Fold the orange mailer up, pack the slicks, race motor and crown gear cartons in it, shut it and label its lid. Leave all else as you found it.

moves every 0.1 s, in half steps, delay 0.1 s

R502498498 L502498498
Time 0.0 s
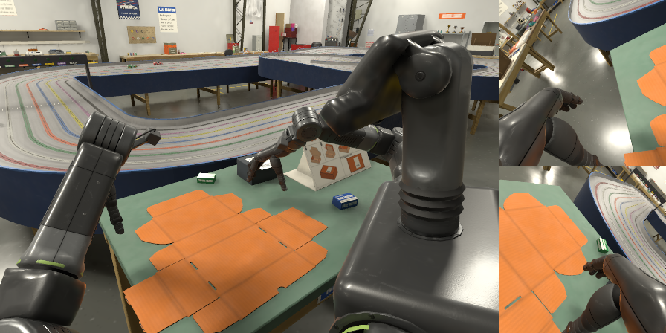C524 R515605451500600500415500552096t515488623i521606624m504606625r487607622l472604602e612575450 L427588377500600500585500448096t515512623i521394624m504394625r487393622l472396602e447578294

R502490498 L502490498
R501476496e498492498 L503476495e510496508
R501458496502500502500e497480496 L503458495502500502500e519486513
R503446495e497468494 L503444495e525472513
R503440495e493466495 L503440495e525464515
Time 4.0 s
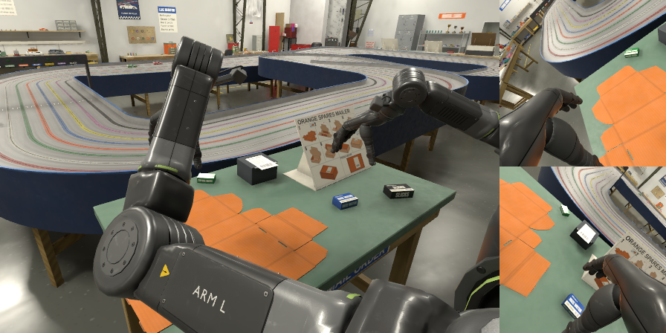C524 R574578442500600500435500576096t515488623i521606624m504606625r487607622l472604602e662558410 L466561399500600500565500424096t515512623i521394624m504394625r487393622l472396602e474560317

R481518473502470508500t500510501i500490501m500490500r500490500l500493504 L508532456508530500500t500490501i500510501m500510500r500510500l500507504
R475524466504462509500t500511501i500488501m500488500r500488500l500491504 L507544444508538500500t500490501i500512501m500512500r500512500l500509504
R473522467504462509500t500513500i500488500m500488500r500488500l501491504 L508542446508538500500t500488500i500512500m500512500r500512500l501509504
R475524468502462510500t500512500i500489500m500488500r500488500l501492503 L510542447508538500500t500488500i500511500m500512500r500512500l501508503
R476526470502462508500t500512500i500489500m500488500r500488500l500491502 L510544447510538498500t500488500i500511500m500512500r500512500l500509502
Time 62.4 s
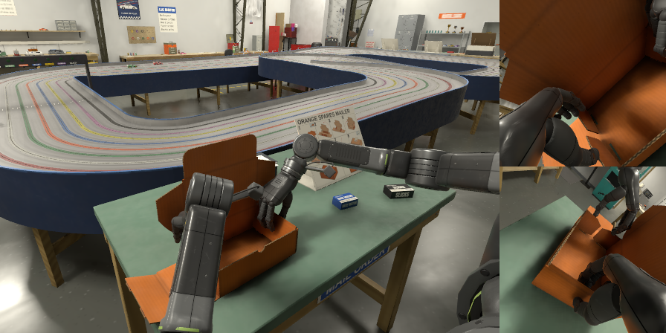C524 R521620419497600498421496439013t515537622i523564624m506564624r490541561l479540556e612576414 L476612383500600500549500413064t514492624i521412625m504414625r487411622l472409609e483600292

Rt504527487i498483494m499484493r500501497l501501498 Lt502502501
Rt504527487r500501497l501501498 Lm500493501
Rt504527487i498483494m499483493l500501498 Lt502503501
R500502498r500501498l500500498 Lt502504500m500493501
R500504498
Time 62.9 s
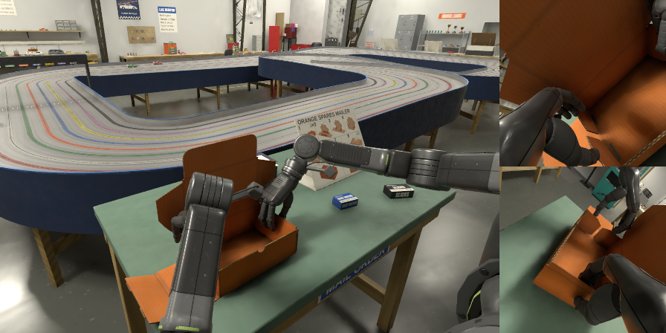C524 R521621419497600498421496439011t515537622i524563625m506563624r490542557l478541553e612576414 L476612383500600500549500413065t515492625i521412625m504412625r487411622l472409609e483600292

Rr500501498l500501498 Lt502505500
Lm501494501
Lt502505500
hold
Lt503506499
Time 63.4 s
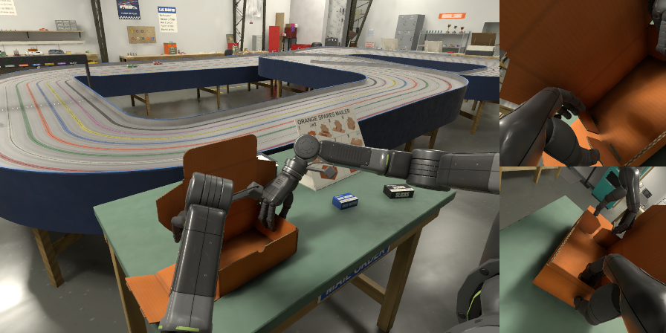C524 R521621419496600498421496439010t515537622i524562625m506563624r490543556l478542551e612576414 L476612383500600500549500413066t514493625i521412625m505411625r487411622l472409609e483600292

hold
R500508498 Lt503506499
R497516496 Lt502507500
R495524497502500498500
R497530496503500495500 Lm499495500
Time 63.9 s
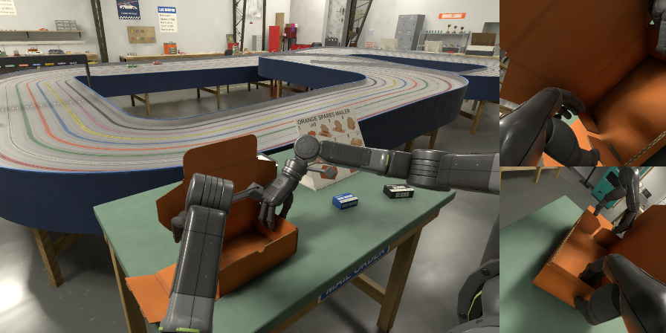C524 R521621419496600498421496439009t515538622i524562624m506562624r490543556l478542551e612576414 L476612383500600500549500413066t515492624i521412625m505410626r487411622l472409609e483600292

R497536494503500493500 Lt502508500m499496500
R497542494503500493500 Lt503510500
R497544494502500491500
R497544496506500487500 Lm500499501
R497544496504500487500 Lt503512499
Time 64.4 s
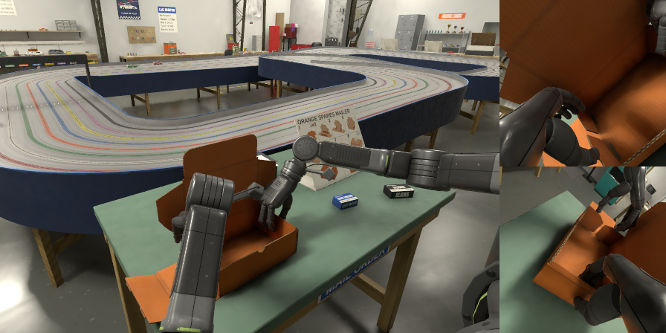C524 R521622419500600503421502439006t516537622i524557623m506558622r490543554l478542550e610576414 L476612383500600500549500413066t515491624i521412625m504408625r487411622l472409609e483600292

Rm500490495 Lm500501500
Lt503511499
Lm500502500
Rt503529486i498492497m499492496
Lm501503501
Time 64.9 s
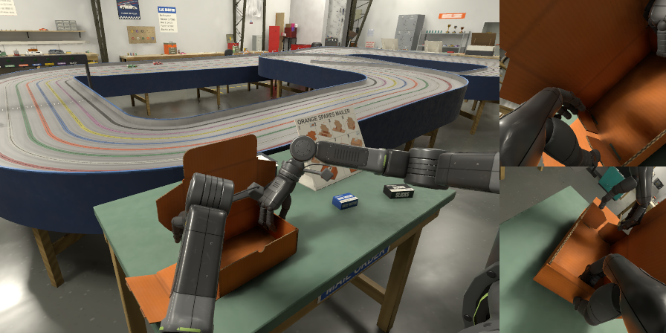C524 R520622419502600505421505439004t516537622i523555622m507555622r490543553l478542550e609575414 L476612383500600500549500413069t515494624i521412625m504409625r487411622l472409609e483600292

Rt503525489i498494498m499495497
R499542496t502520492i499497499m499497499 Lt503508499m501504501
Rt501516494i500499499m499499499
Rt501514495i501500500m499500500
Rt501513496i500501500m500501500 Lt501504500m500505500
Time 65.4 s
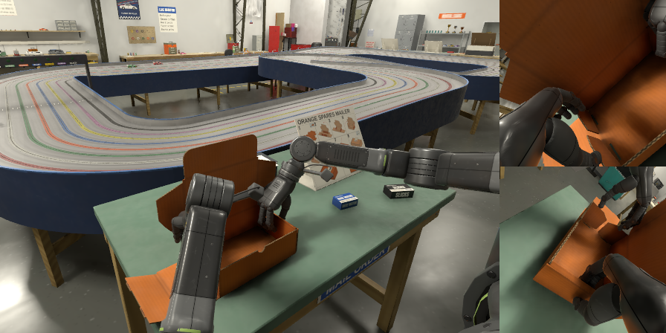C524 R520622419502600506421505439005t516535622i523555622m505556622r490543553l478542550e609575414 L476612382500600500549500413073t517500623i521412625m504410626r487411622l472409609e483600292

Rt501514495 Lt501500500
Rt501516495i499499500m500499500 Lt501496501
Rt502519493i500497499m500498499 Lt500495500
Rt502522492i500496499m500497499 Lt500493501
Rt502521492i500497499
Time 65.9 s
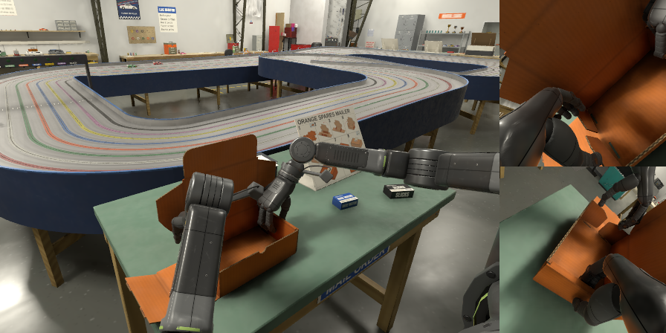C524 R520623419502600506421505439005t516535623i523555622m506555621r490543552l478542550e609576414 L476612382501600499549499413068t516496623i521412625m504414625r487411622l472409609e483600292

Lt500496501
Rt502519493i500499500 Lt500496500m500500501
Rt502523491i499497499m500497499
R502528498t503530486i499493497m500494497 Lm499499501
R502522498491500498500t504531485m500493496
Rt504534484i499489496m499490496 Lt500497501
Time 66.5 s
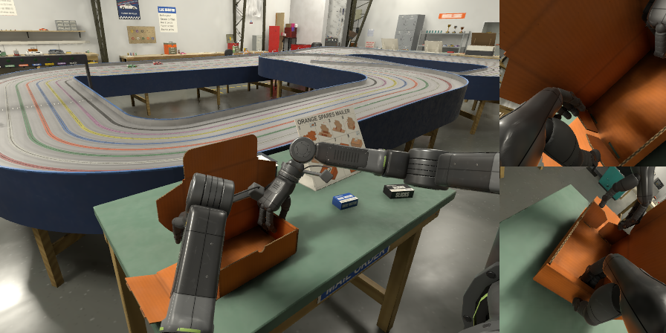C524 R520623419502600505421505439004t516535623i523554622m506555621r490543553l478542550e609575414 L476612382500600500549499413067t516494624i521412625m503413625r487411622l472409609e483600292

Lm500498501
R501530496497502494500i498490496
R499538496498502490500 Lt500496501
R502540498 Lm501497501
Lm501497500
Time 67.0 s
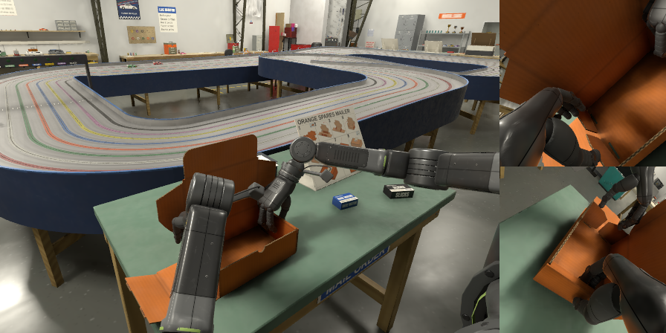C524 R520623419503600506421506439004t515535623i522554623m505554622r490543553l478542550e609575414 L477612382500600500549500413066t515493624i521412625m504413626r487411622l472409609e483600292

R502538498
Lt499498500
Lm500497500
hold
hold
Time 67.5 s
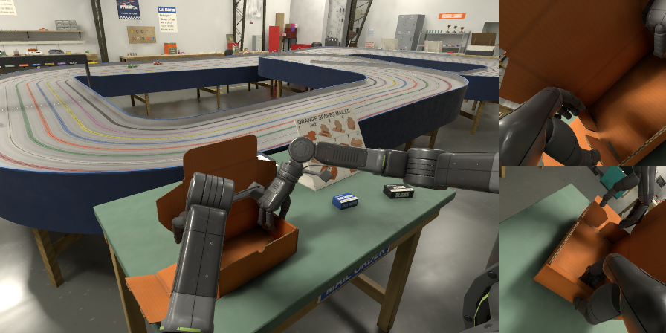C524 R520623419503600506421506439004t515535623i522554623m505554622r490543553l478542550e609575414 L477612382501600499549499413067t515494624i521412625m504412625r487411622l472409609e483600292

R502540498t503530487m500491496
R502542498t501514495i499496498m500496498r500500501 Lm500496501
Rt500499500i500501500m500501500 Lt501498501
hold
Rt500500499i500503501m500503501r500500501
Rt500502499i500503501m500503501
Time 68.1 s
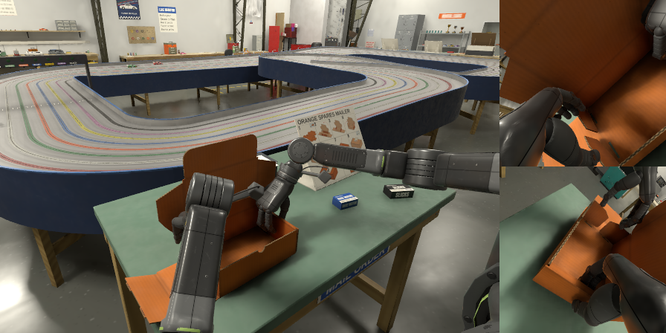C524 R519624419503600506421507439010t515530624i522554623m505555622r491542551l478542550e608576414 L476612382501600499549499413067t515494625i521412625m504412625r487411622l472409609e483600292

Rt500501499i500505500m500504500
Rt500495500i501511502m500511502r500499508l501498502 Lt500498500
Rt500494500i501511502m501511502r499498514l501498505
Rt500494500i501509501m501509502r499499518 Lm499496501
Rt500497500i501505500m501505501l501499506
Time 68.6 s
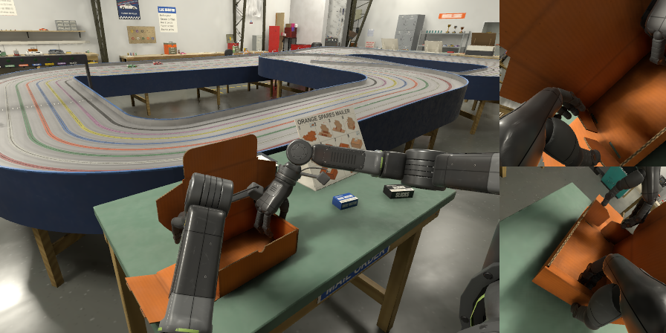C524 R519624418504600507421507439028t515524624i523566625m505566624r490541553l478540554e608576414 L476612382501600500549499413068t515494624i521412625m504412625r487411622l472409609e483600292

Rt500500501r499502517
Rr499501519l500499504
Ri500501501r500501519l500500502 Lt501499500m500497500
Rt500499500i500502501m501502501r500502517
R509524506m501503501r500504517
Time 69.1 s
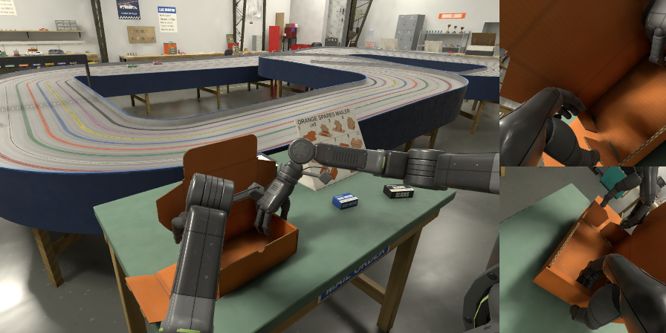C524 R520623418502600507421506439032t515523625i524571625m506570625r490541560l478539560e609576414 L476612382500600500549500413067t514494624i521412625m503411625r487411622l472409609e483600292

R511502506m500502500r499503517
R509480504493502495500r499503517 Lt502500501m501497501
R505460503492502500500r499502515e506478509 Lm501497501
R500444502492500502500r500501510
R500432500493500503500r500497495
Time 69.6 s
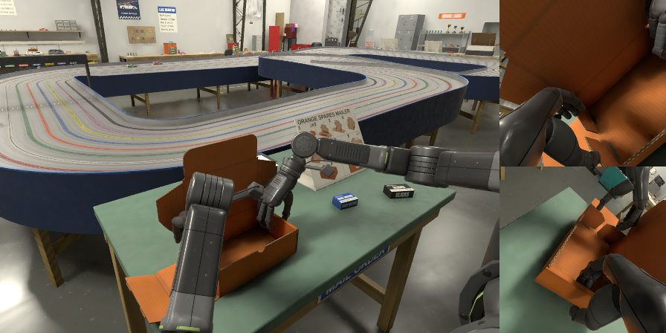C524 R521615420503600503420504440035t515522624i524572626m506572625r489543580l479539560e611572416 L476612383501600499549499413069t515496625i521412625m504414625r487411622l472409609e483600292

R500450500494500503500r501497488 Lt502497500m500494501
R500476500r500498488 Lt501496500
Rr500499493 Lm500494501
Rr500500498
Rr500500498
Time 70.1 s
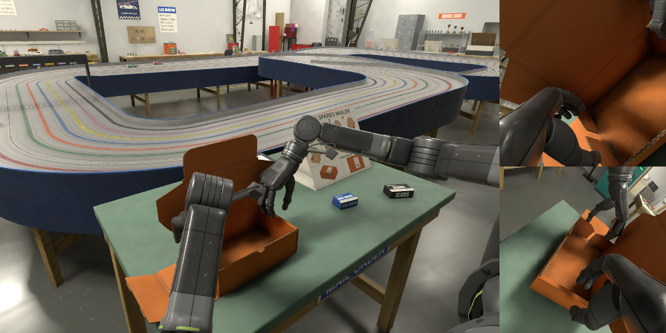C524 R521609419501600501420502440035t515522624i524572626m506572625r490540568l478539560e611570416 L476612383501600499549499413069t515496624i521412625m504412625r487411622l472409609e483600292

hold
Lt501496500
hold
hold
Lt501495501
hold
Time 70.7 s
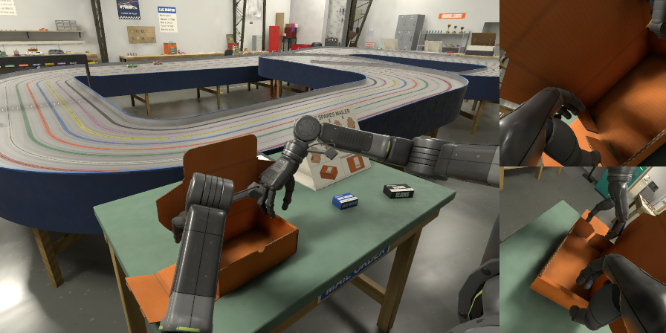C524 R521609419501600501420502440035t515522624i524572626m506572625r490540566l478539560e611570416 L476612383500600500549499413069t515495624i521412625m504411625r487411622l472409609e483600292

Lm499496502
hold
hold
Lt500495500m500496501
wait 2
R469486477498500502500
R440476453497504505500 Lt500494501
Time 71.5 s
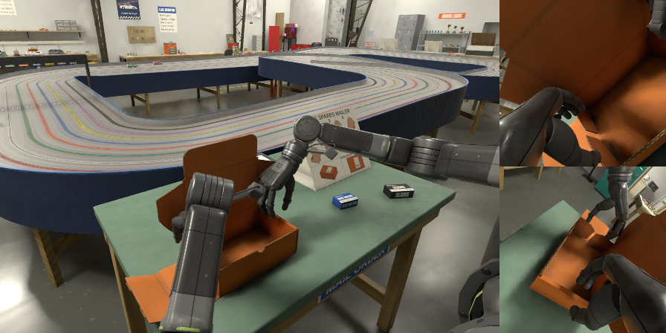C524 R521609419501600501420502440035t515522624i524572626m506572625r490540566l478539560e610570416 L476612383500600500549500413069t515495624i521412625m504411626r487411622l472409609e483600292

R422484436495514507500 Lm500497500
R431510436495524507500 L495514493
R445544448497522507500 L489482484500500498500
R465572464499514504500e487536484 L477448468502502498500m501498500
R482592481e495538483 L458440441507504495500t499500500m501501500
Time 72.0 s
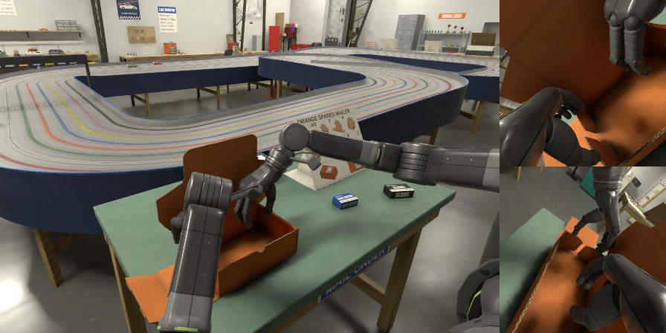C524 R504614404496600498413495452035t515522624i524572626m506572625r490540566l478539560e602575412 L474608380502600499548498412065t516490625i521412625m504408626r487411622l472409609e481599291

R496594491e500540482 L442462413508504490500t499504499m500503499
R503572495e501532485 L433488399508504486500
R504544497 L430502400508504486500
R502528498 L425518407507502484500m500501500
R502524500 L423532419507500484500t500501500
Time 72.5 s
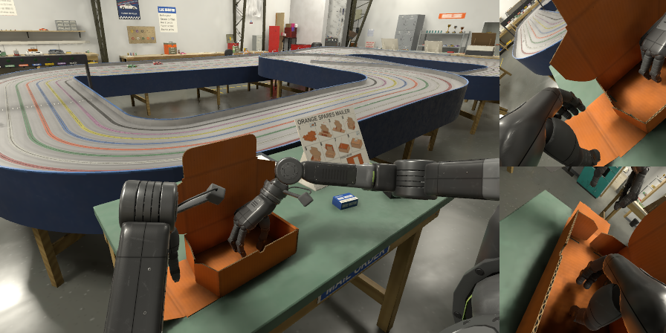C524 R503629403495600498412495452036t515521624i524572626m506572625r490540566l478539560e602581410 L460604359511599505545500411068t515494624i521412625m504411625r487411622l472409609e476598268

R502526500 L418550426507496484500
L425556439508496486500
L450538463504496491500
L480514490
L498500502
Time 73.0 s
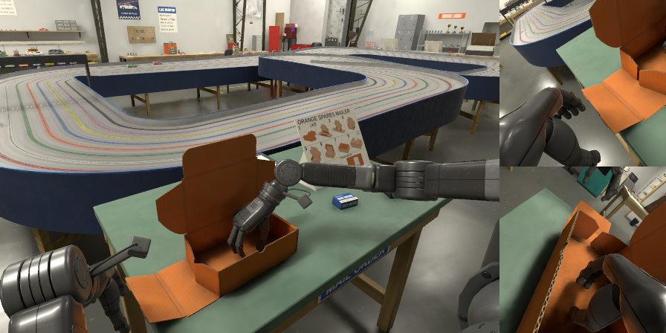C524 R503629403496600499412496452037t515520624i524572626m506572625r490540566l478539560e601581409 L444614344522597512547500412068t515495624i521412625m504412625r487411622l472409609e477599254

hold
Rt500503500
Rt500503501
hold
L499502506
Rt499503500
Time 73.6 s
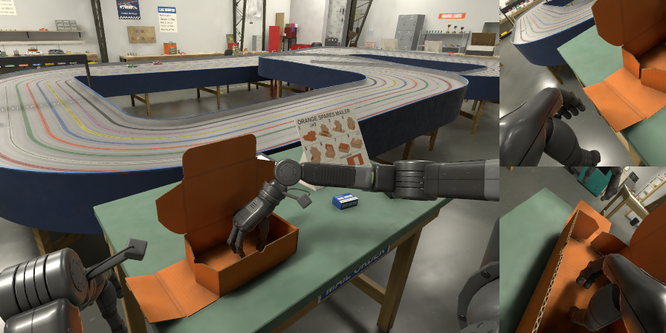C524 R503629403496600499412496452037t515520625i524572626m506572625r490540566l478539560e601581409 L444614344521597512548500412068t515495624i521412625m504412625r487411622l472409609e477599254

hold
Rt499503500
hold
Rt499504500
hold
Lt500502500i500496500m500499500r500502500
Lt500508501i501491501m501494501r500518495l501509502
Lt500513500i502486500m502488501r501543476l504534497
Lt501514498i502487498m502485500r502543457l507552474
Rt499505500 Li502492498m501488499r505527456l506539455
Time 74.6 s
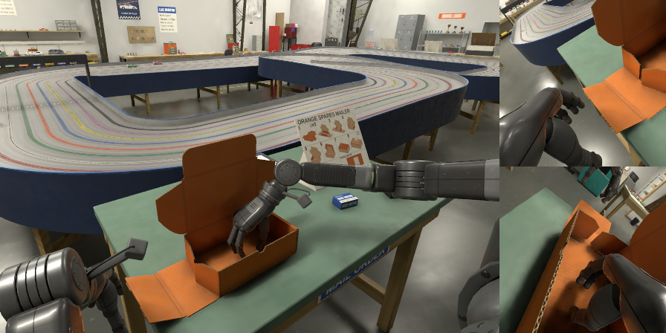C524 R503629403496600499412496452036t515521624i524572626m506572625r490540566l478539560e601581409 L444614344521597512548500412089t515505625i522399626m505403626r485444608l472434610e477599255

Lr503508472l505515458
Rt498505500 Lt500502500l500500476
Lt500501500r500500497l500497493
Lr500500495l500499496
hold
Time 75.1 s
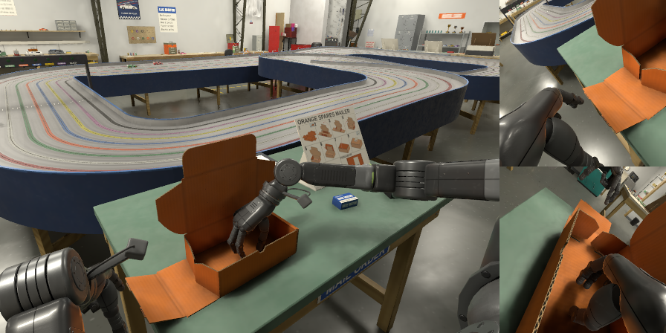C524 R503629403496600499412496452036t515521625i524572626m506572625r490540566l478539560e601581409 L444614344521597512548500412096t515512623i524396625m506394625r490460570l479460561e477599255

hold
hold
hold
hold
hold
Rt499505500
hold
hold
hold
hold
Rt498506499
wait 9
Rt498505500 L501528506t500493501i500502500m500503500
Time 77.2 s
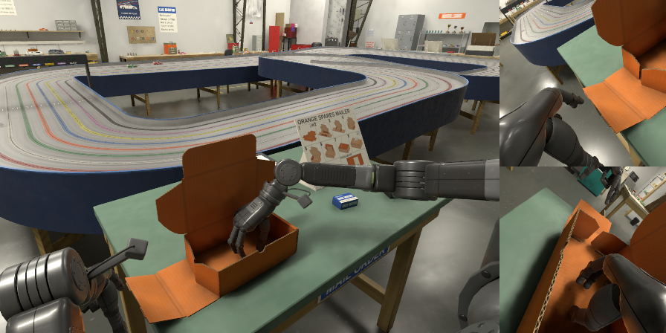C524 R503629403496600499412496452036t515521624i524572626m506572625r490540566l478539560e601581409 L444614345521597512548500412096t515512623i524396625m506394625r491460566l479461559e477599255

L502558508t500487501i500508500m500509500
L506576509t500484501i500511500m500513500
L506568509t500494500m500513500
L513544514t499495500m500506500
L518518517i500504500m500505500
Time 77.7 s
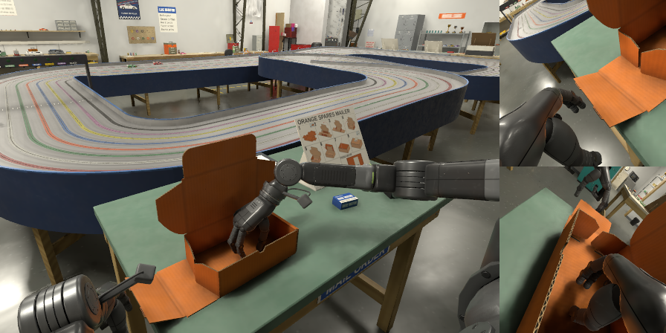C524 R503629403496600499412496452036t515521624i524572626m506572625r490540566l478539560e601581409 L446629347521597511548500412074t515497624i524408625m506409625r491460566l478461559e482604254

L522502520t500491500m500502500r500500499
L522496520500502500500t500499500
L520466521500510500500m501501500
L516436519500516500500i501501500
L516432521500520502500m500501500
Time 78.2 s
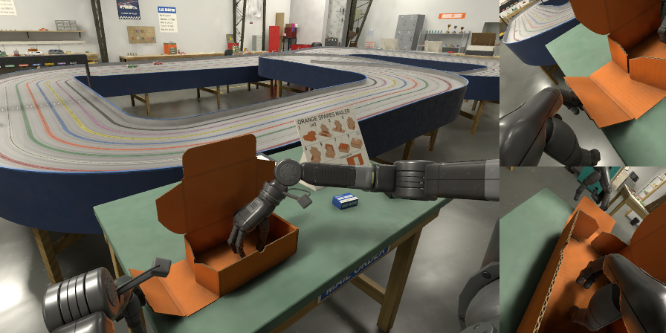C524 R503629403496600499412496452036t515521624i524572626m506572625r490540566l478539560e601581409 L451623351522597511543500410068t515494624i523411625m507411625r491460566l478461559e481603258

L521448524503520506500
L525458526505520507500
L525460526505520507500
L526468530508528509500
L525476532510534510500
